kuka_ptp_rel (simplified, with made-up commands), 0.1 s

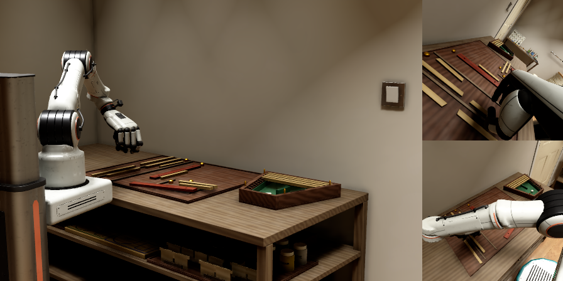R joints -29 52 63 -66 108 99, 675 191 906, 1 -4 -100, -12 -99 3, 6, tips 24 47 154, 25 86 156, 9 62 105, -14 57 94, -30 55 85. Torso joints 530. Base. Camera -1354 -1314 1414, 86 47 -18, 48 -88 0

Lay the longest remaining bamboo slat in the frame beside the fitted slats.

PTP_REL {A1 -0.90, A2 1.26, A3 -0.70, A4 1.21, A5 0.66, A6 2.11}
